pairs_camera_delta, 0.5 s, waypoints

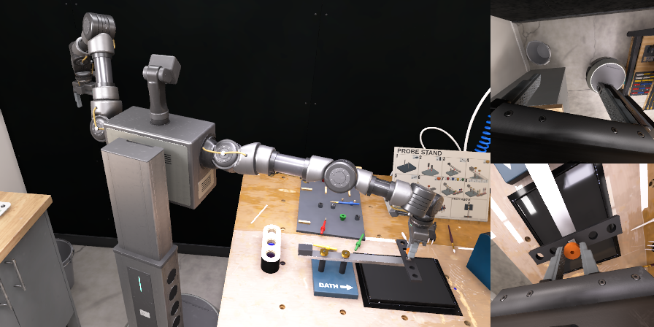R 565 296 1342, -2 86 52, 26 -49 83, 28. L -732 -267 1850, -2 86 51, 92 22 -32, 110. Base. Camera 1083, 2 -86 -51

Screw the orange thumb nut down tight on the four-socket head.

R: position x=+0 y=+15 z=+9 rotation rx=+0.1 ry=+0.1 rz=+0.1 grip=-5 | L: position x=+0 y=+0 z=+0 | base forward=+0 left=+0 turn_left=+0.0
